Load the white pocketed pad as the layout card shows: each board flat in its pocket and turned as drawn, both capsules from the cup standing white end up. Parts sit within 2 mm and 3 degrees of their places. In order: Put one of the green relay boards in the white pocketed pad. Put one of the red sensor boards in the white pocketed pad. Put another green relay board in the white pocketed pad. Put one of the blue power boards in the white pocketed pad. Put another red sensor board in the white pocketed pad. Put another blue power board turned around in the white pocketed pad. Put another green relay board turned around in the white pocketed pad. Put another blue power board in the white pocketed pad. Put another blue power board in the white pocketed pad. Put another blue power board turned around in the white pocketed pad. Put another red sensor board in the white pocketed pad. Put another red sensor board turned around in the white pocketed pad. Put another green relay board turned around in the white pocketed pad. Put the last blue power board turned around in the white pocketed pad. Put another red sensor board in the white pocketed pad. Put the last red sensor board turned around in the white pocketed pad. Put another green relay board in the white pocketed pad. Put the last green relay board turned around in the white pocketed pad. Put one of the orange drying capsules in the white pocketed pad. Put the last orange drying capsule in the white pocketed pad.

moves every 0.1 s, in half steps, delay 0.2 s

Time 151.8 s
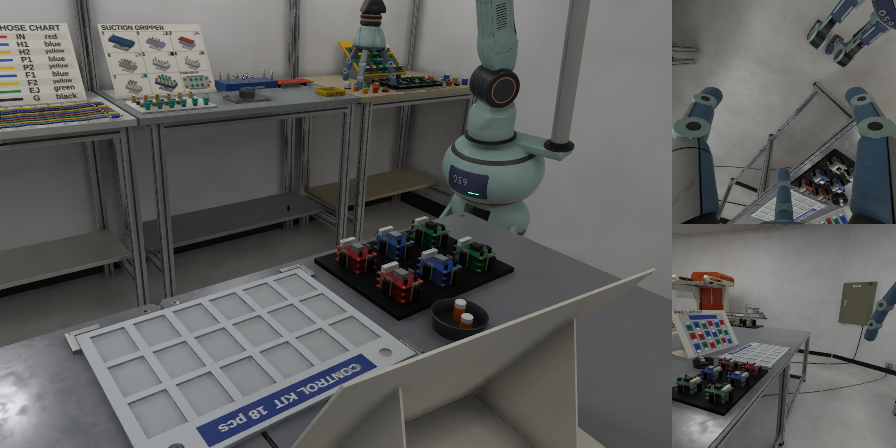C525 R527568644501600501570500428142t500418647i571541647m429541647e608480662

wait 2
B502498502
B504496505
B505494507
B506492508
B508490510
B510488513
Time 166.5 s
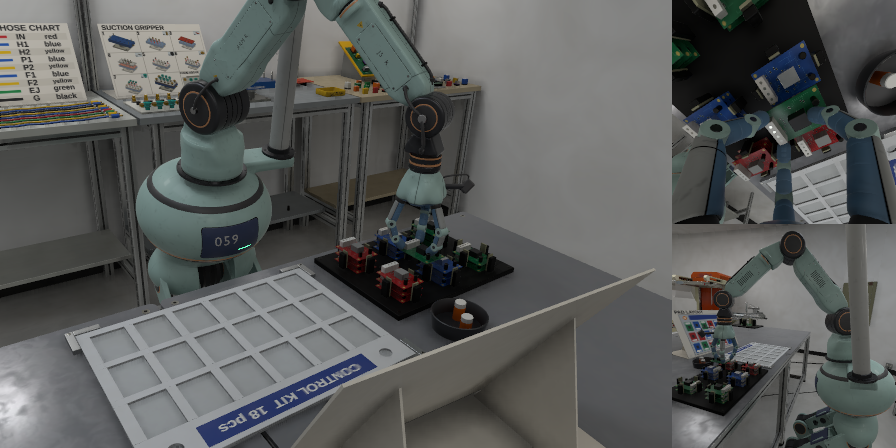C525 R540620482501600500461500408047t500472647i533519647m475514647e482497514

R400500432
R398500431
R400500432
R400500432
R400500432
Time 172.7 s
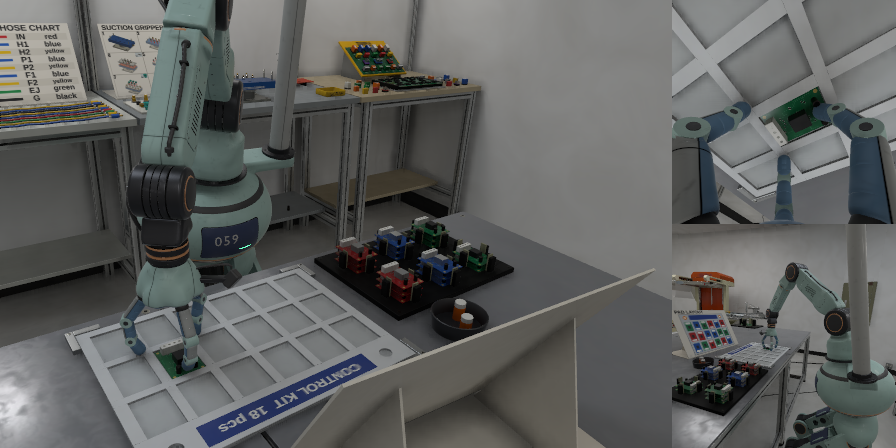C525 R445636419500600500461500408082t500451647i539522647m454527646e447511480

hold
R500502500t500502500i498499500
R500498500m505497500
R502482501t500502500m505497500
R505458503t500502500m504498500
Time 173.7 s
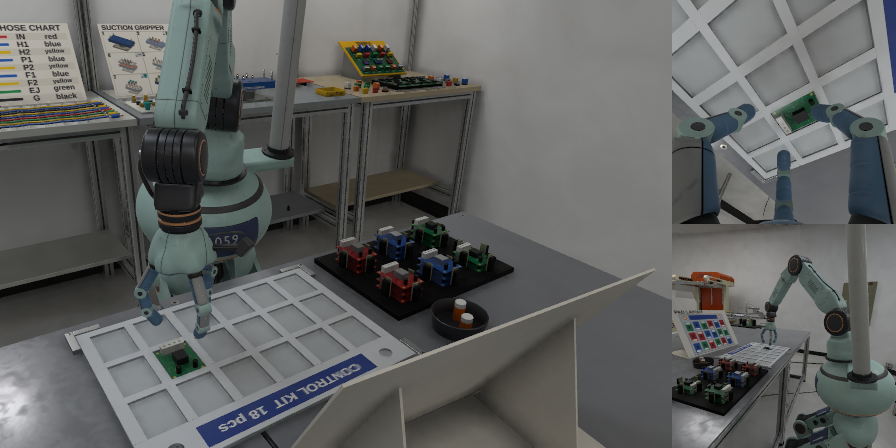C525 R454621424500600499461499408072t500455647i538522646m462522646e451501490

R603494565
R604498567
R604500567
R603502565
R603500565
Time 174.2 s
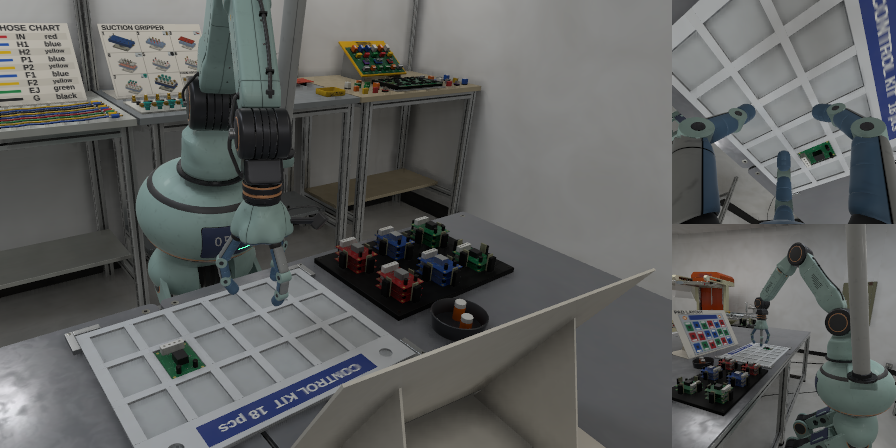C525 R482619441499600499461499408073t500455647i539522646m462522646e461496501

R605500565
R603500565
R601500564
R603500565
R599502564
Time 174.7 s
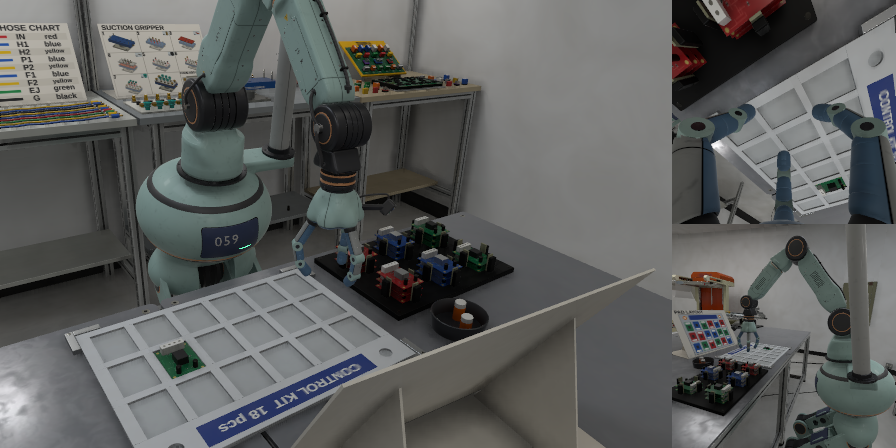C525 R513619461499600499461499408073t500455647i539522646m462522646e472495508

R594502559
R576502547503500497500
R551504532
R528504518
hold
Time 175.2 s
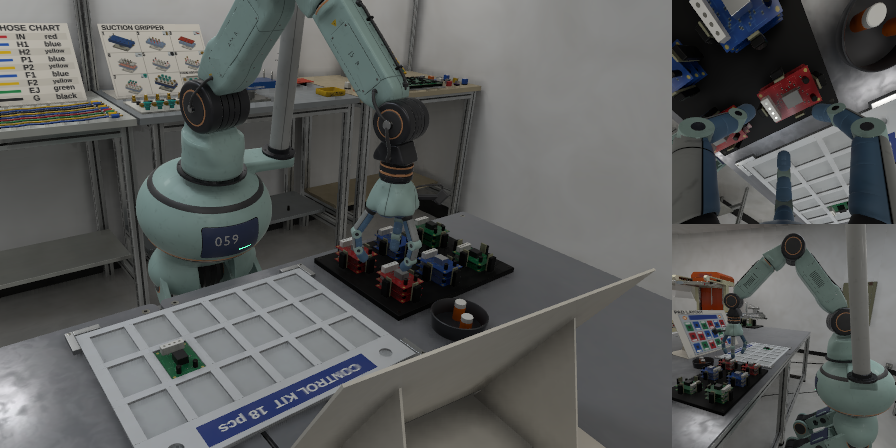C525 R533620473500600500461500408073t500455647i539522646m462522646e481498511

R502502501
hold
hold
hold
R499502502
R499506502
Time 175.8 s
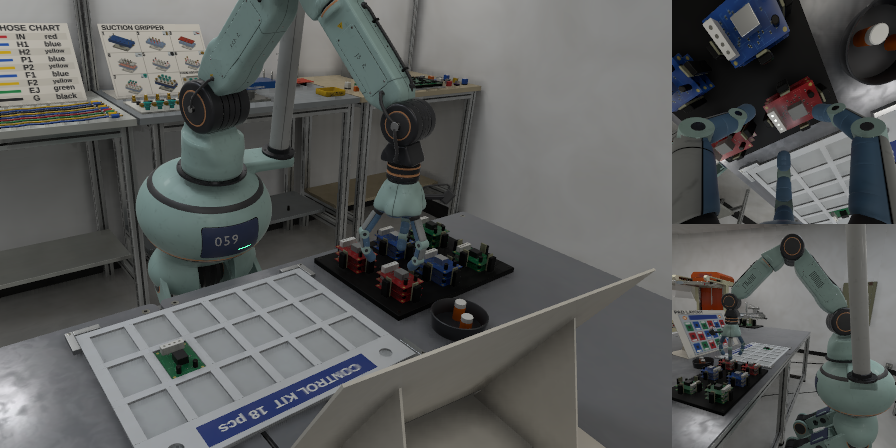C525 R534621474500600500461500408073t500455647i539522646m462522646e482499512

R499514502
R498522501
R500524500
R500520500
R500512500
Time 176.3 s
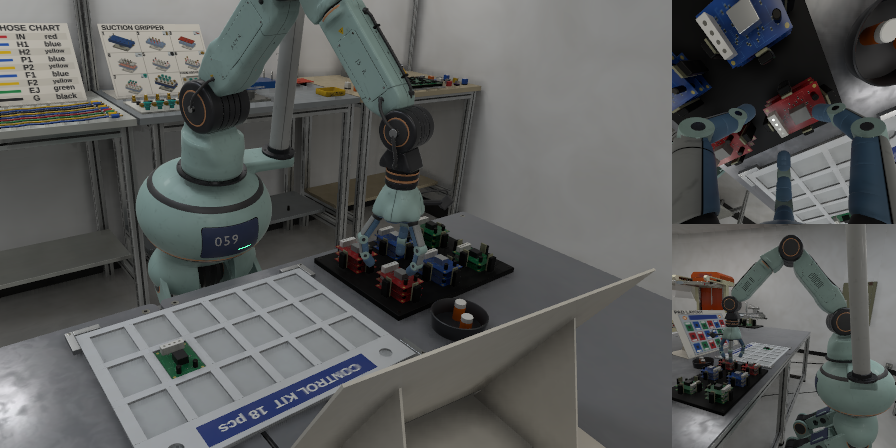C525 R534625474500600501461501408073t500455647i539522646m462522646e484501510

hold
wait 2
Rt500505500i496498500m504498500
hold
Rt500505500i496498500m504498500
Rt500505500i496498500m504498500
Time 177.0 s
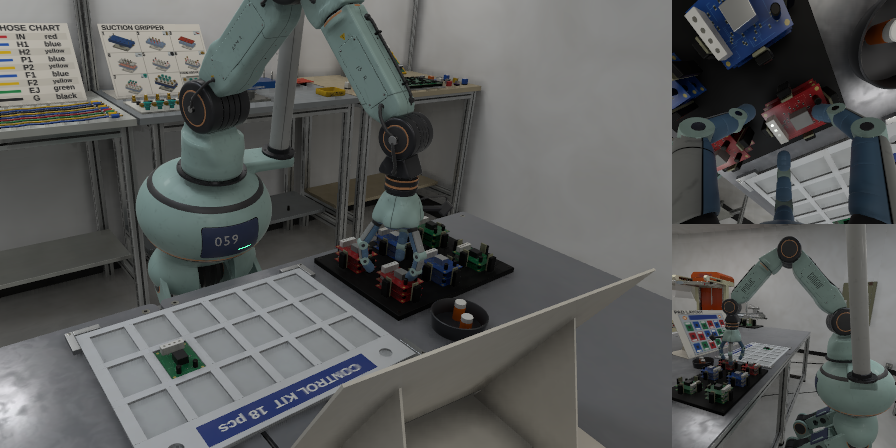C525 R534626474500600500461501408067t500459647i536521646m464521647e484501510

Rt500505500i496498500m504498500
Rt500506500i500501500m504498500
Rt500506500i501501500m504497500
Rt500506500m504497500
Rt500506500m504498500
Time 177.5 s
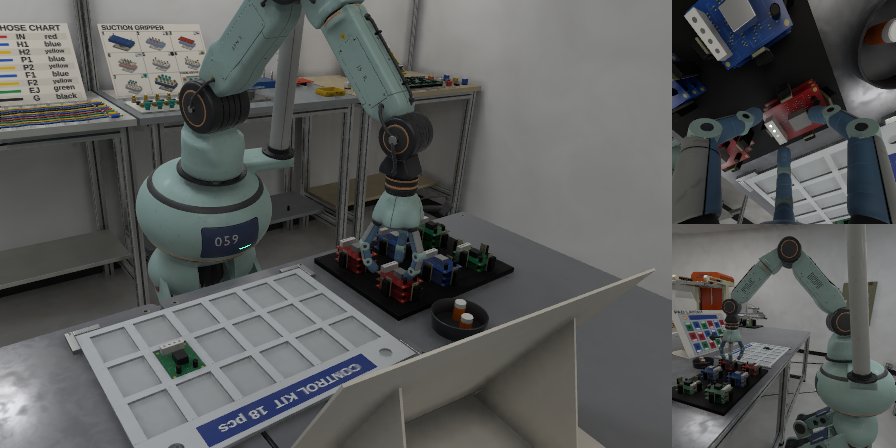C525 R534626474500600500461501408056t500467647i535520646m469518647e484501510

Rt500506500m504498500
Rt500506500m504498500
Rt500506500m504498500
Rt500502499i497498500m503498499
R500498500i496498500
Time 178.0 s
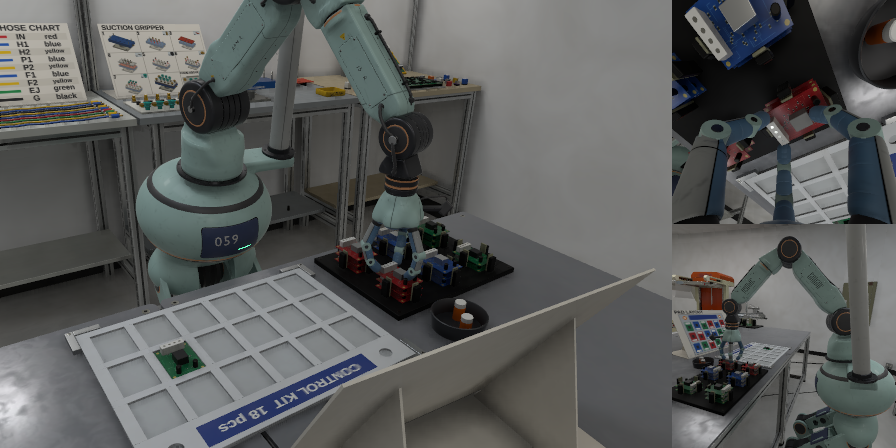C525 R534626474500600500461501408049t500474647i535521646m474516647e484501510

R500490500
R500476500t500502499
R500470500
R500478500
R500486500
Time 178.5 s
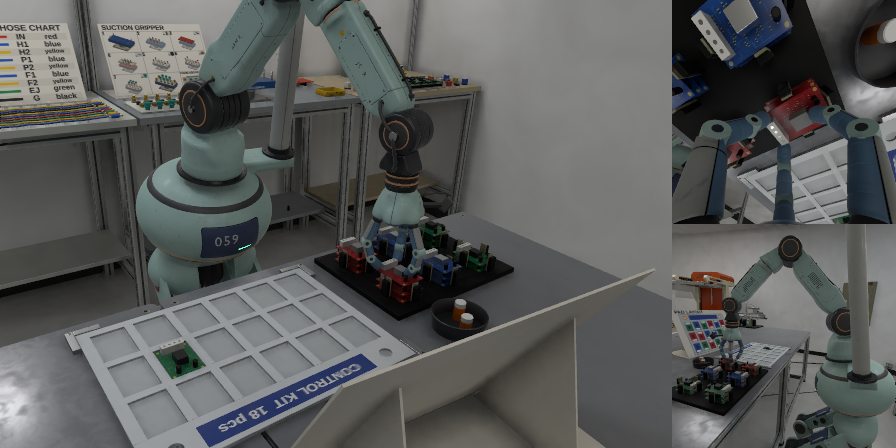C525 R534623474500600500461500408048t500474647i534520647m474515647e482499511

hold
hold
hold
R495500495
R489498489
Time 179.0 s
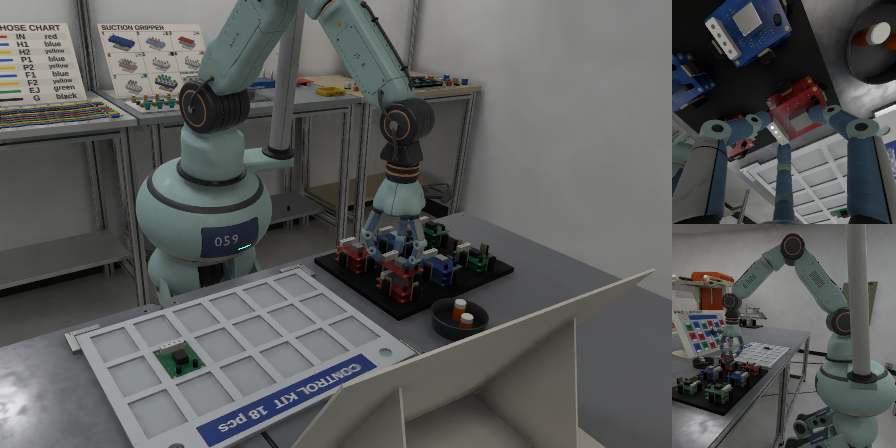C525 R534620474500600500461501408048t500474647i534520647m474515647e482499512

R471496469
R451494450500502500500
R432494430
R419496416
R416498411498502501500
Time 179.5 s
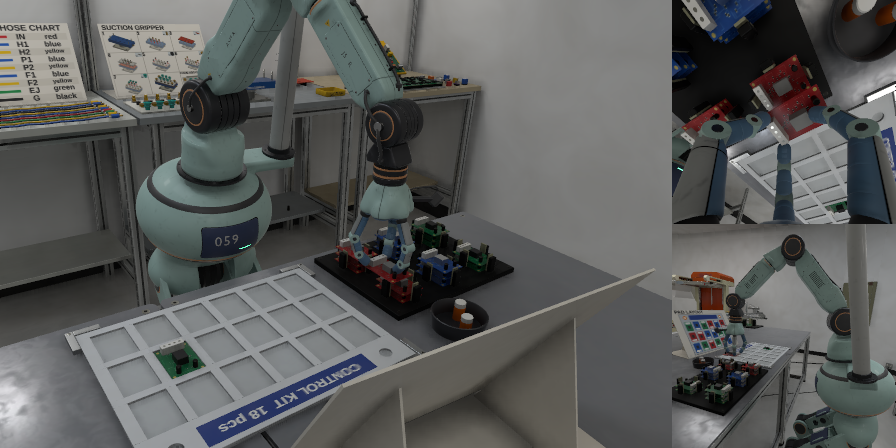C525 R524619464500600501461501408048t500474647i534520647m474515647e477498508

R416500411
R416500413
R414500413
R414500413
R418500414499502502500
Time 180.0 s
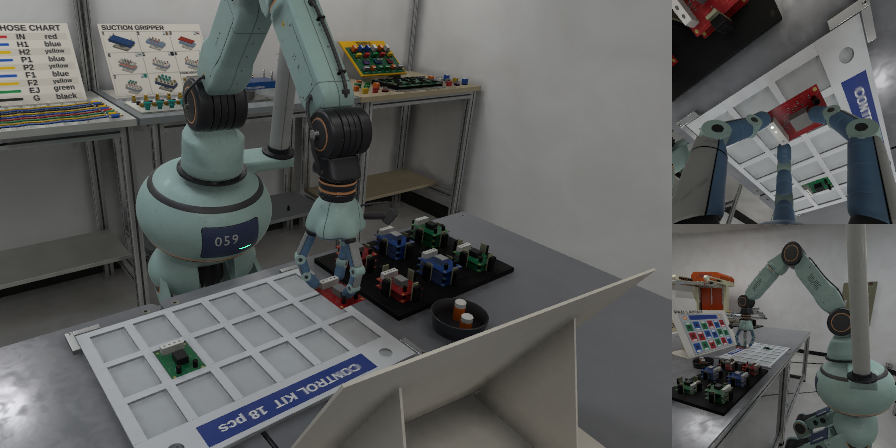C525 R497619437500600500460501408048t500474647i534520647m474515647e468500499

R416500413
R417502416498502499500
R429510425
R443522441
R463542461
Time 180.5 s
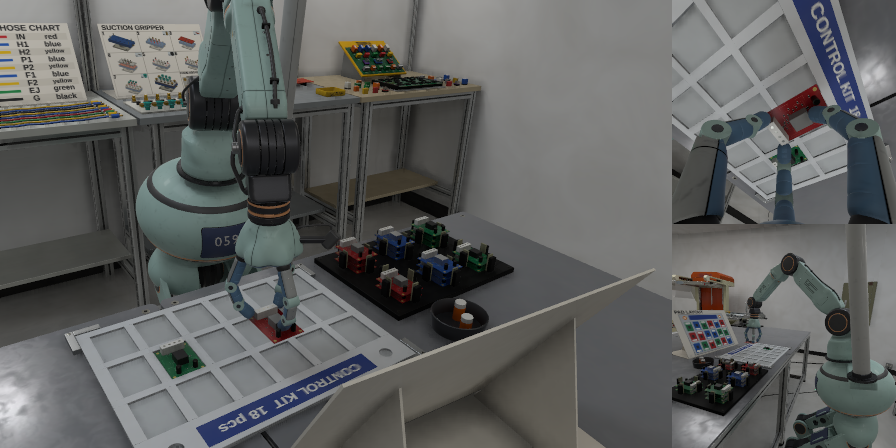C525 R477620417501600501459501409048t500474647i534520647m474515647e460508487

R481554478
R494548492
R499532498
R500518500
hold
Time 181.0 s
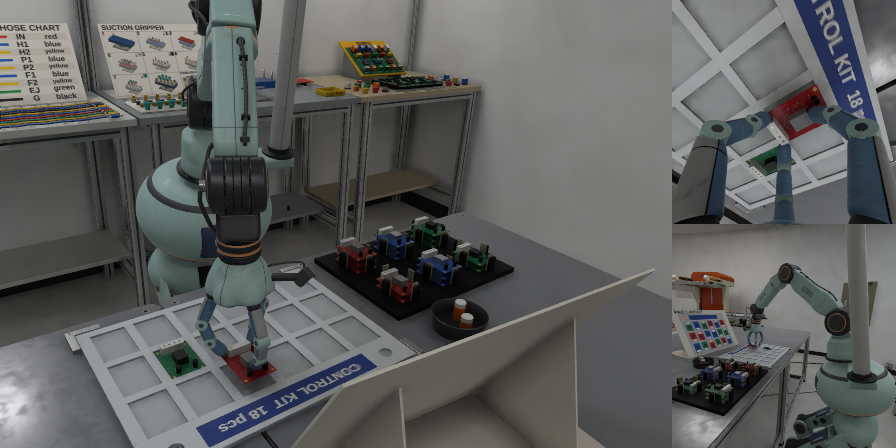C525 R472631411500600500458500409048t500474647i534520647m474515647e458516479

hold
hold
R500502500i498499499m502497499
R500504500
R498510499
R498514499
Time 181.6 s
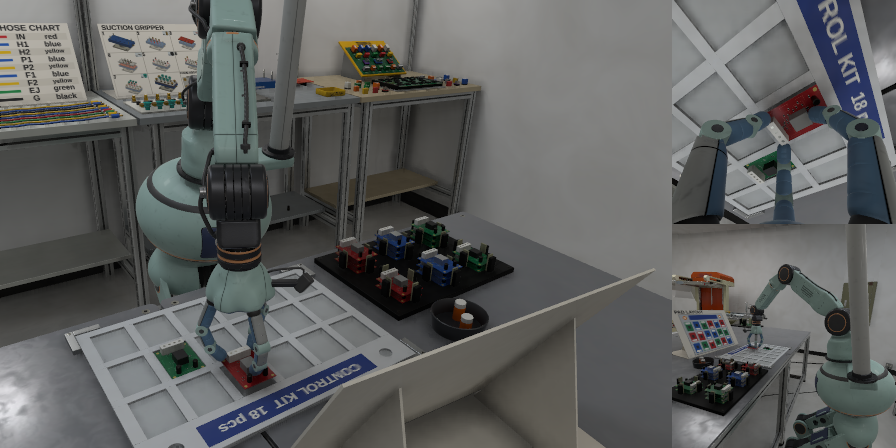C525 R472633411500600500458500409048t500474647i534520646m473515647e459516479

R501514498
R501512498
R500508500
R500504500
hold
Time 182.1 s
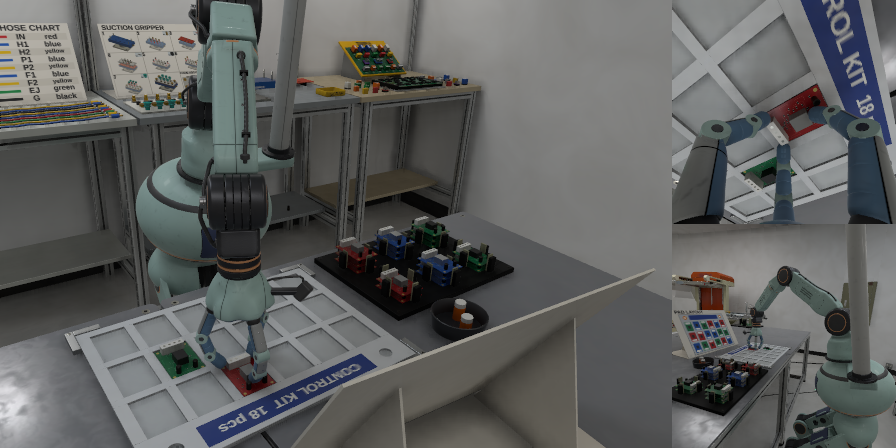C525 R472636411500600500458500409048t500474647i534520646m473515647e459518478

hold
Rt500502500i499499500m502499500
Rt500501500m501500500
Rt500499500i501501500m499501500
Rt500497500i503502500m497501500
Rt500495500i505503500m495502500
Rt500482499i510506500m487507499
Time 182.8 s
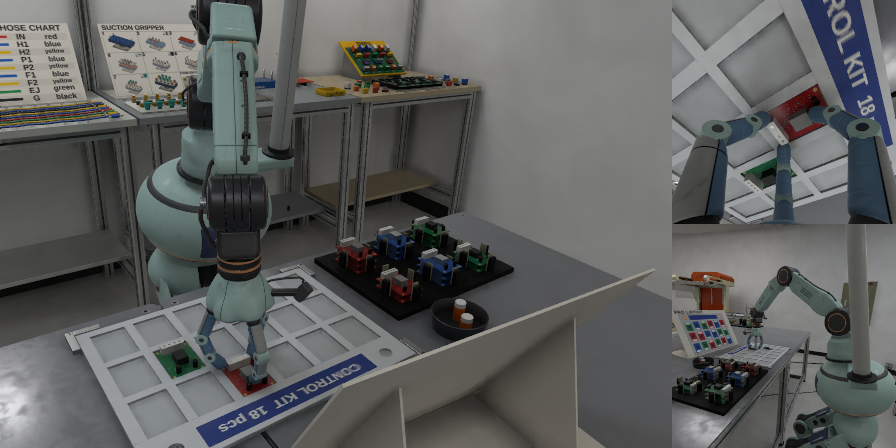C525 R472636411500600500458500409051t500472647i535521646m472515647e459518478

Rt500485499i506503500m486509499
Ri501500500m491506499
Ri496497500m498502500
Rm502499500
Rm502499501
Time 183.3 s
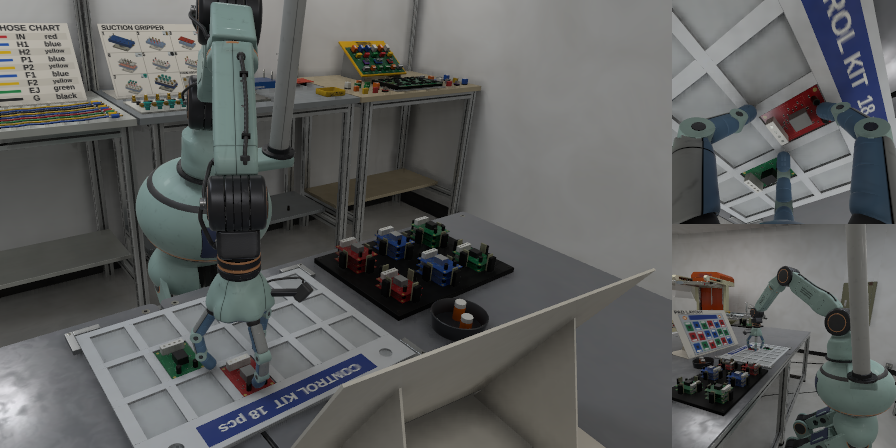C525 R472636411500600500458500409077t500456646i542524646m459523646e459518478

R500496500
R500488500
R503468503
R510448509
R526438526
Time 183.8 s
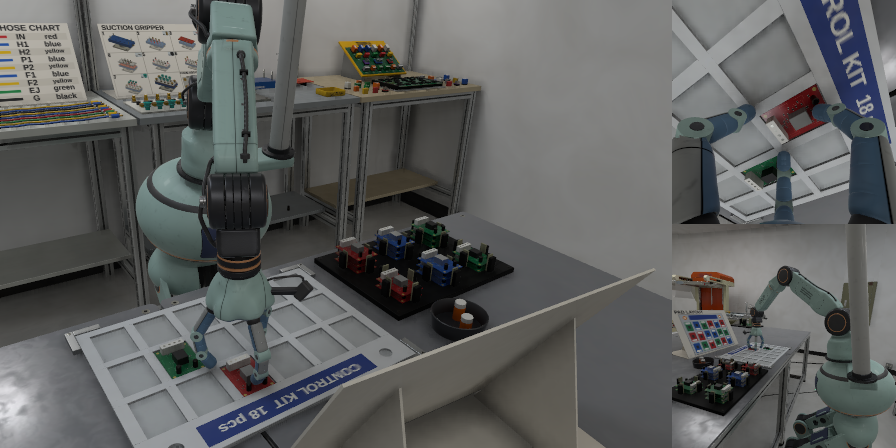C525 R472634411500600500458500409073t500456646i539522646m461522647e459516479

R544438543
R564456561
R581476576502498501500
R590490582
R590498582
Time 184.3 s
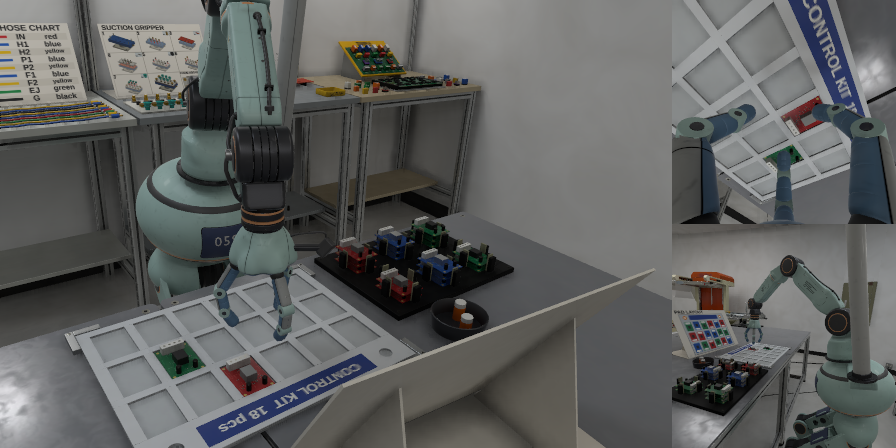C525 R486620424500600500459500409073t500456646i539522646m461522647e463505491

R591500585
R591500585
R588500582
R588500582
R591500585
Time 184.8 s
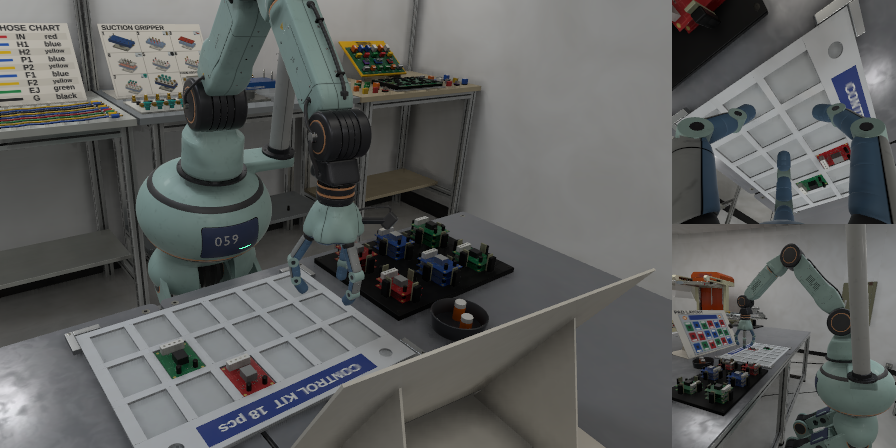C525 R511619447500600500459499409073t500456646i539522646m461522647e473500502

R592500583501498498500
R590500582
R588500582
R588500582
R589500584
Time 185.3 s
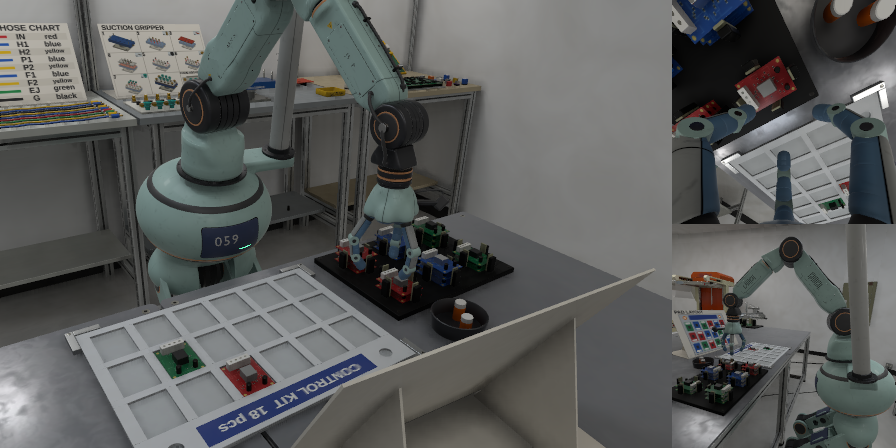C525 R534619467500600499460499408073t500456646i539522646m461522647e483500510

R588500582
R588500582502498499500
R590500582
R590500582
R580502573
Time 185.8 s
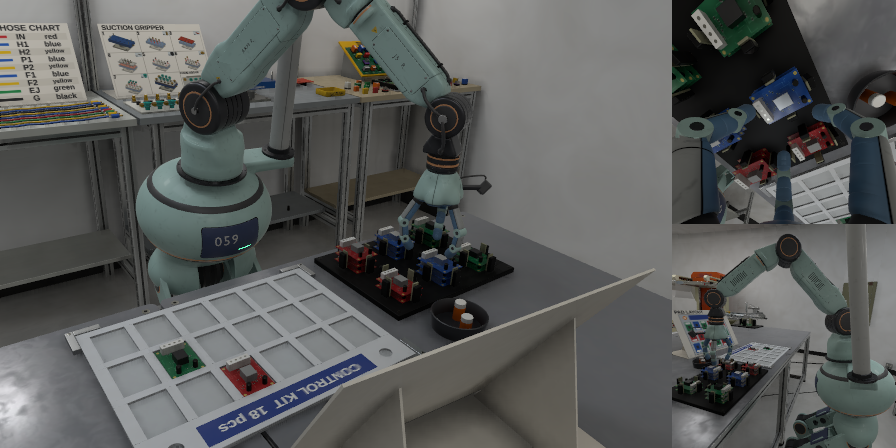C525 R559619490500600500461500408073t500456646i539522646m461522647e496506518

R566504563
R546504544
R528506526
hold
R504502501
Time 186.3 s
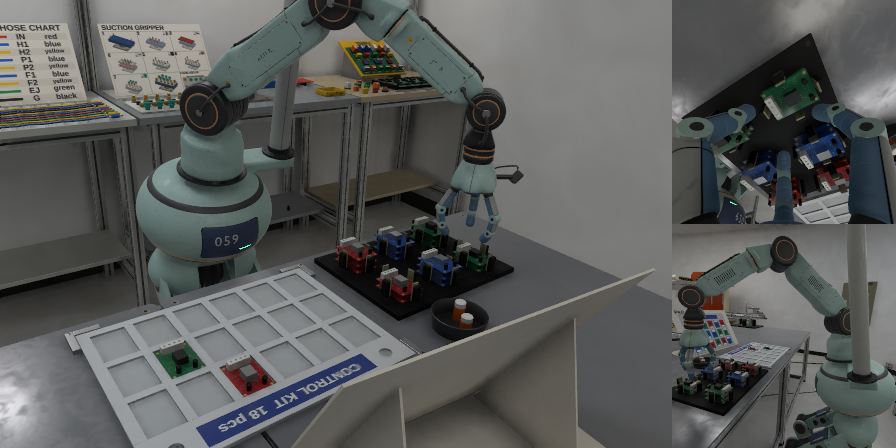C525 R578620507500600500461500408073t500456646i539522646m461522647e505512524

hold
R500500500
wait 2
R498502499
R498506499
R500516500
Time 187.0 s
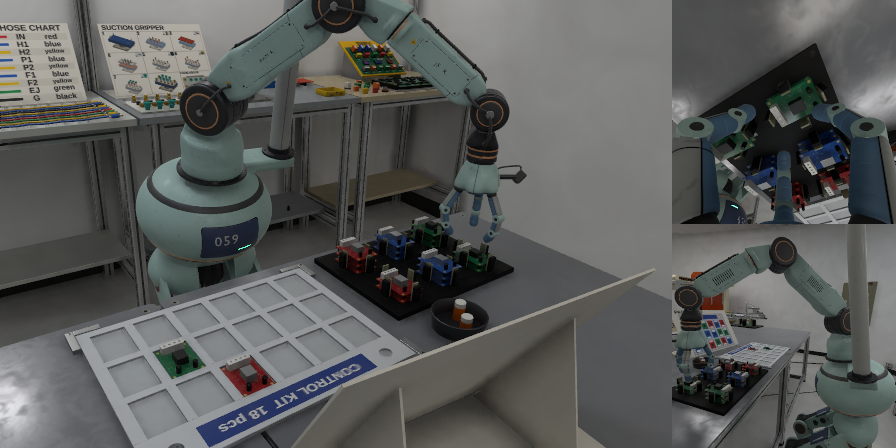C525 R578621507500600500461500408073t500456646i539522646m461522647e505512524

R500526500
R500532500
R500534500
R500528500500498500500
R500520500
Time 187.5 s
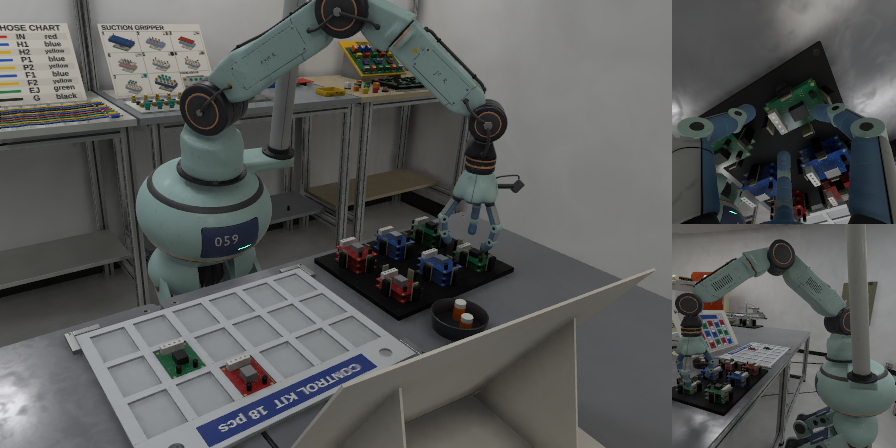C525 R578628507500600500461500408073t500456646i539522646m461522647e507516524

R500510500500500500500
R500504500
hold
hold
Ri501501501
Ri502501501
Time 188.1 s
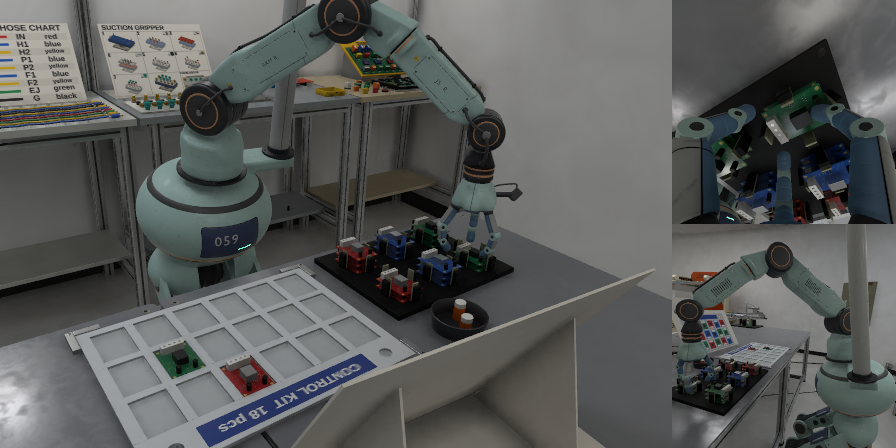C525 R578630507500600500462500408072t500456646i538522647m461522647e508517524

Rt500505501i496498501m505498500
Ri495498500
Rt500505500i495497499m505497499
Rt500506500i495497500m504497500
Rt500506500i499499500m504497500
Rt500505500m504498500
Rt500506500m504498500
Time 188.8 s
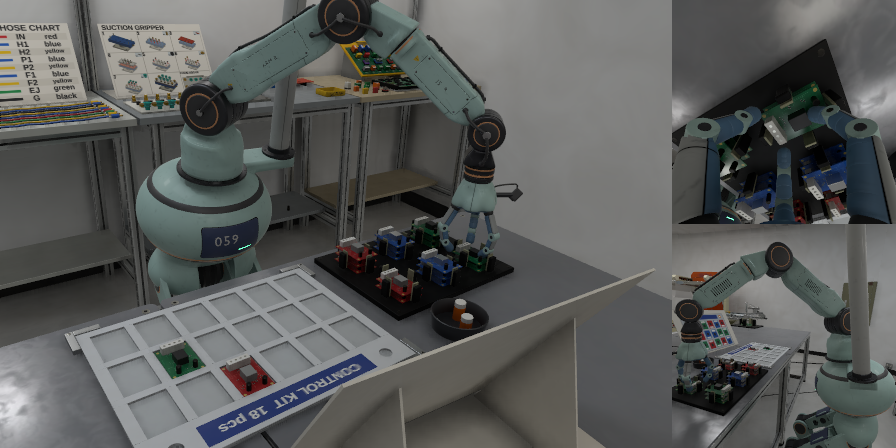C525 R578630507500600500462500408057t500465647i534519647m468518647e508517523

Rt500506500m504498500
Rt500505500m504498500
Rt500506500m504498500
Rt500500499m504498500
R500498500m504497500
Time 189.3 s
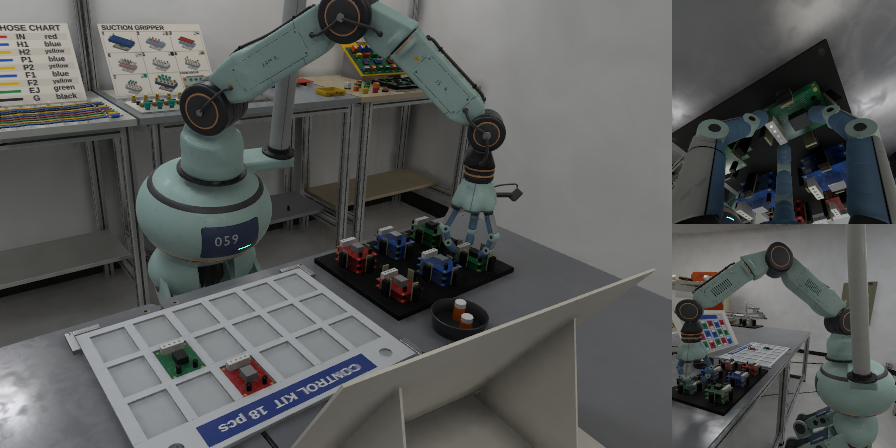C525 R578630507500600500462500408049t500473647i534520647m474515647e508517523

R500492500t500504499i496497499m502498499
R500472500i496498499m501499499
R498456499
R498458501m502499499
R499468502i497497499m502498499
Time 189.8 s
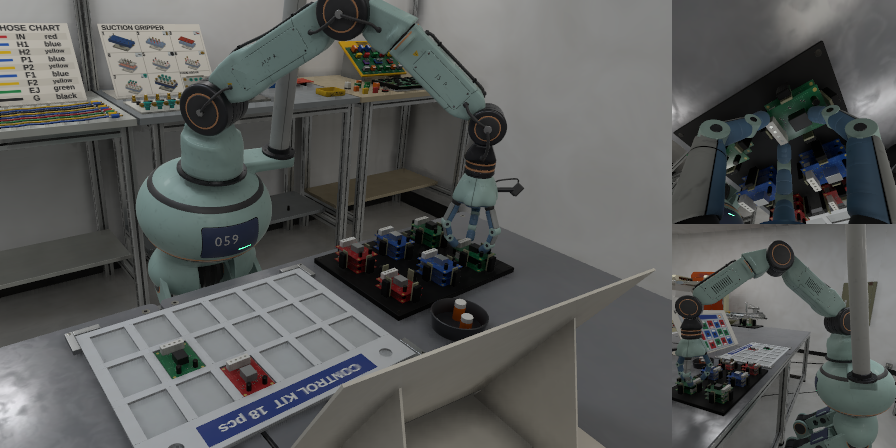C525 R578624507500600500462500408047t500474647i533520647m474515647e507514524

R500484500t500502499m503497499
hold
R501498498
hold
hold
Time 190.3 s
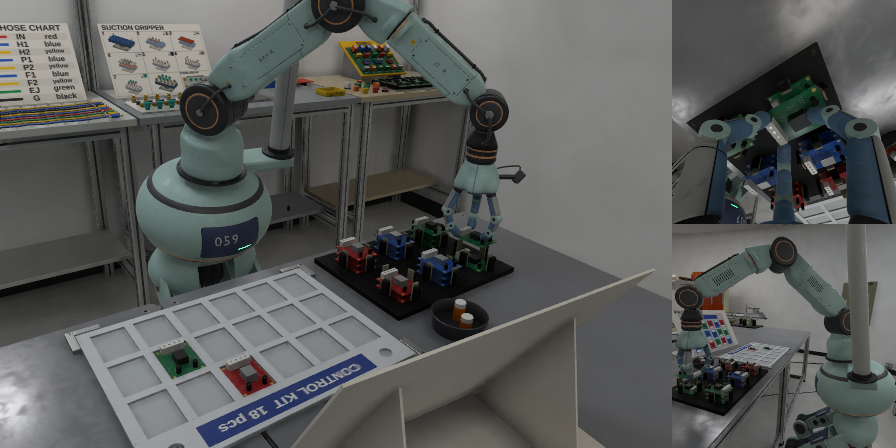C525 R578620507500600500462500408047t500473647i533519647m474515646e505512524

hold
R494500498
R485498496
R460496485
R434494474i497499499m503498499
R410494463500502500500
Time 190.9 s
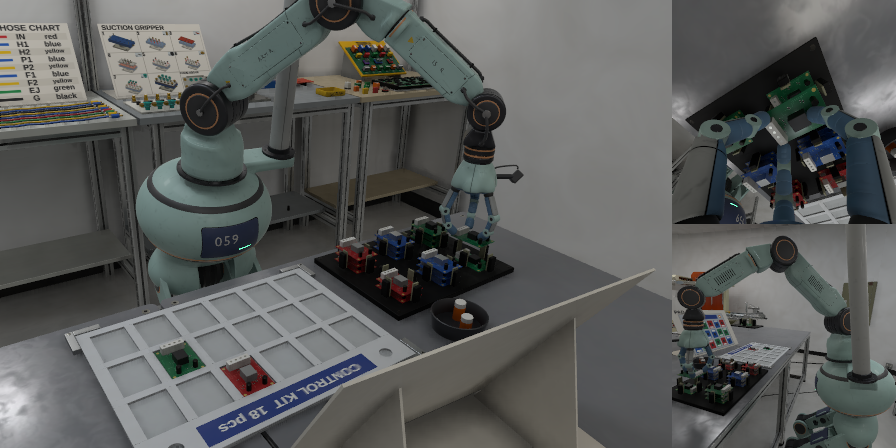C525 R572620505500600500462500408047t500473647i533519647m474515646e502510524

R396498457
R389500458
R385500457
R384500454499502502500
R388500455
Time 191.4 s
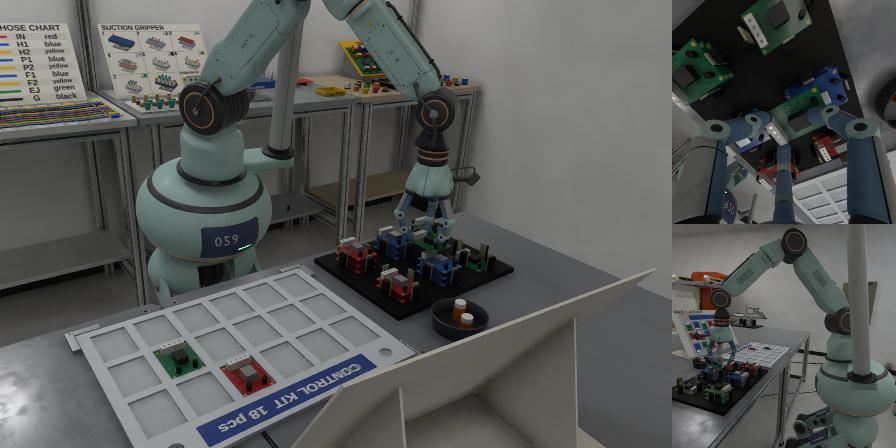C525 R545619495501600500461501408047t500473647i533519646m474515646e486497520

R386500455
R388500455499502502500
R386500455
R386500455
R388500455
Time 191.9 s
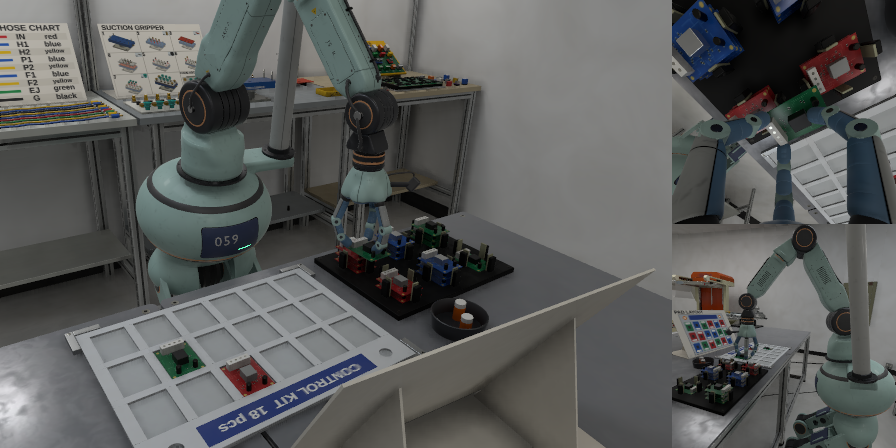C525 R513619483501600500459501409047t500473647i533519646m474515646e470489518

R386500455
R386500455499502502500
R392504456
R409514463
R429526471
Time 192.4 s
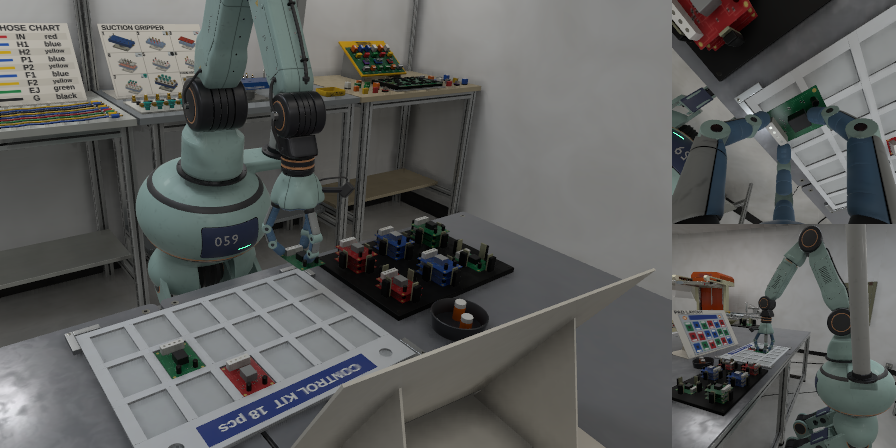C525 R482619471501600501458501409047t500473647i533519646m474515646e458486517

R458544480
R480556490
R493548496
R498530499498500501500
R500514500
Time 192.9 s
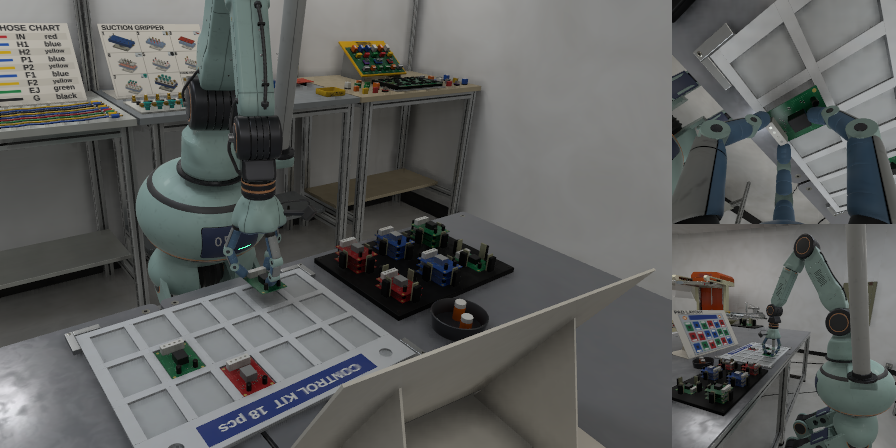C525 R471631467500600501458501409047t500473647i533519646m474515646e459491507

hold
hold
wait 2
R502502501
R502504501
R502508501500498500500
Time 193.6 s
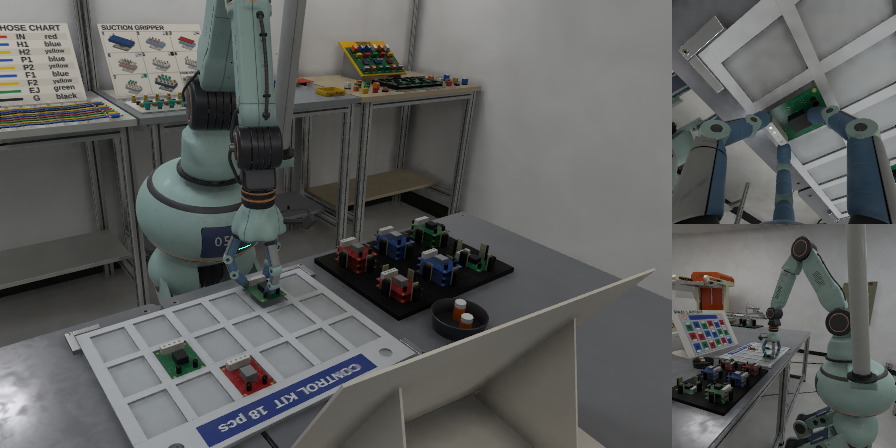C525 R472633467500600500458500409047t500473647i533519646m474515646e459492505

R502512501
R502512499
R500512500
hold
R500502500
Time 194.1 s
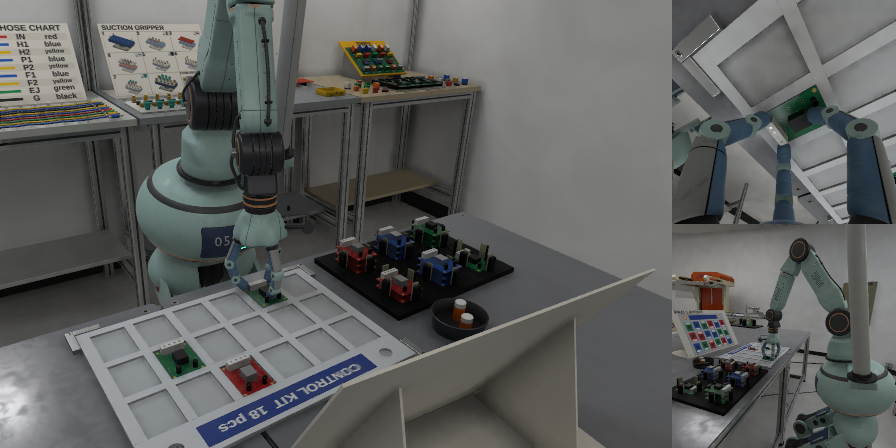C525 R472636467500600500459500409047t500473646i533519646m474515646e460494503

R500502500
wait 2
Rt500501500i499499500m502499500
Rt500499500i500499500m500499500
Rt500498500i502501500m498501500
Rt500495500i504502500m496502500
Rt500485500i509506500m490506500
Rt500480500i509505500m485509500
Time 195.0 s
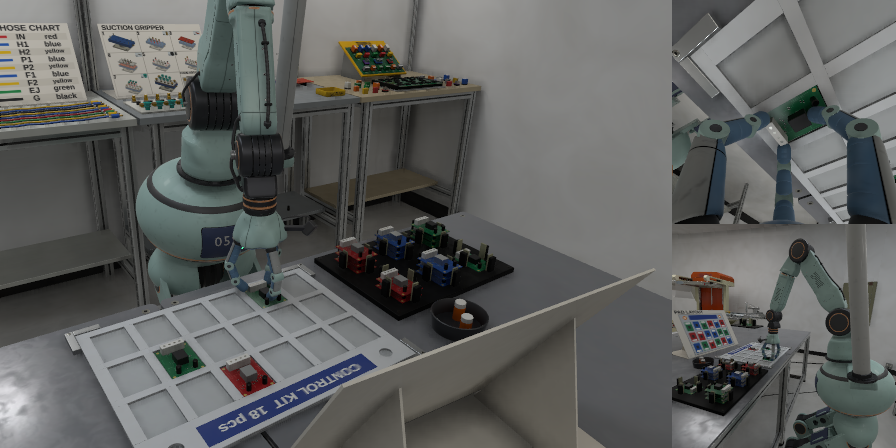C525 R472636467500600500459500409050t500472646i535520646m473515646e460494503

Rt500481500i504502500m484509500
Rt500492500i498499500m487508500
Rt500501500m491505500
Rt500504500
Rt500504500
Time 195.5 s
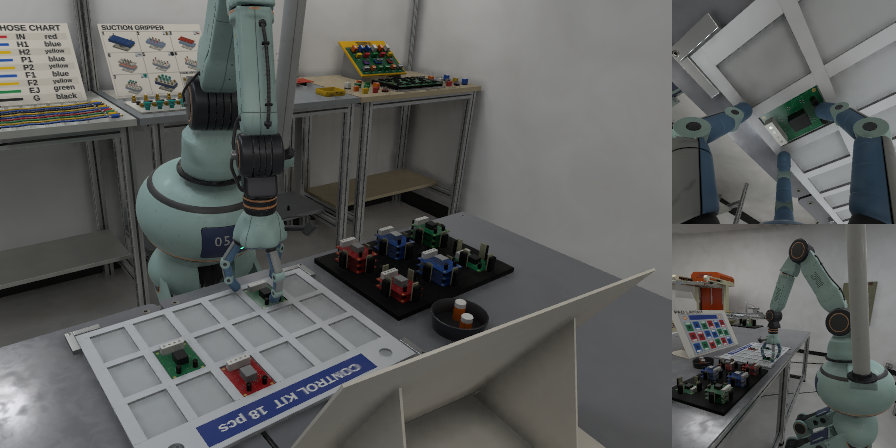C525 R472636467500600500459500409080t500451646i540524647m459524646e461494503

Ri499499500m499501501
Rt500502500i497498500m502499501
Rm504498501
R500500500t500502500i497498500m504497500
R500496500t500499500i501501500m505497500
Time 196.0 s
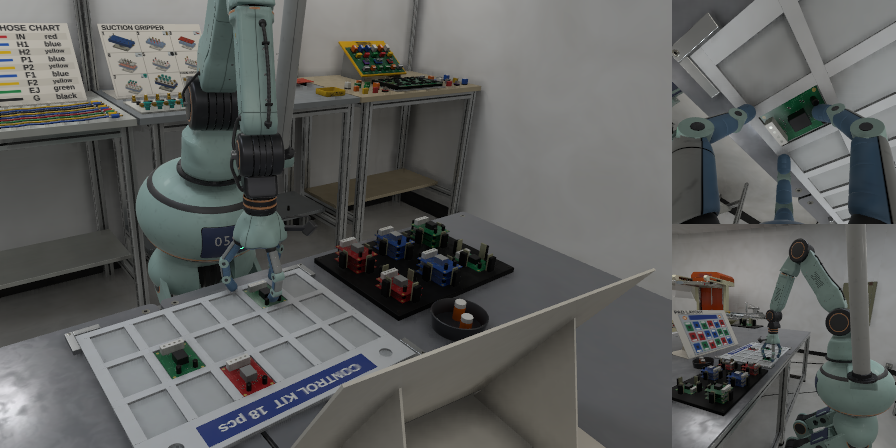C525 R472636467500600500459500409075t500456646i537521647m457525646e461494503

R502480501t500499500i502501500m505497500
R505456503m502499500
R519440515
R539436531
R562448548
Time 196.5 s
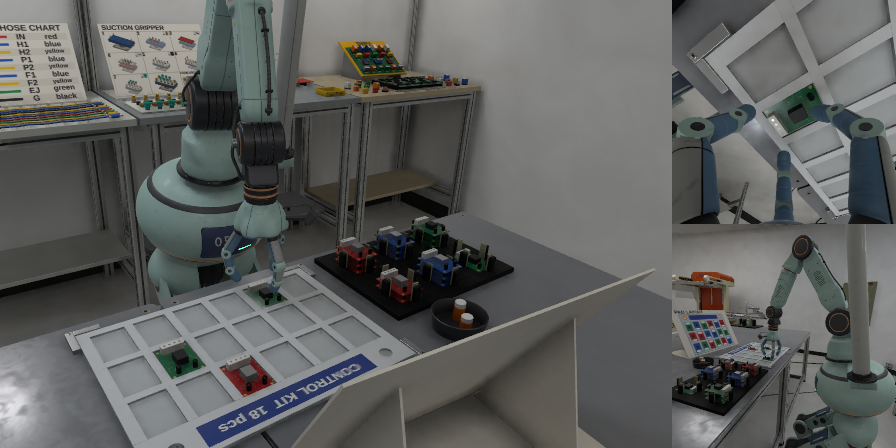C525 R475625470500600500459500409072t500456646i538522647m462522646e458489511

R579470561502498501500
R591486570
R596496576
R597500578
R598502576
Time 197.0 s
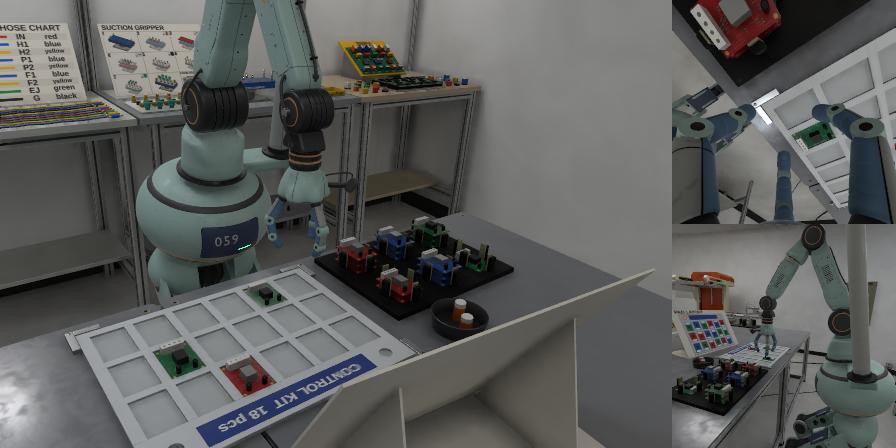C525 R498619487499600499460499408072t500456646i538522647m462522646e461485522

R598500574
R598502576503498497500
R594502575
R592502573
R580504563
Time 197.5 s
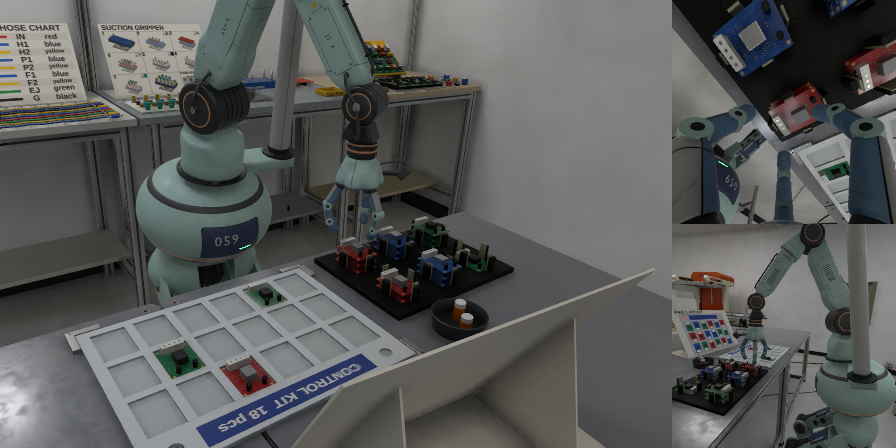C525 R522619505500600500461499408072t500456646i538522647m462522646e472487526

R560508547
R537508531
R517504513
hold
R500502500
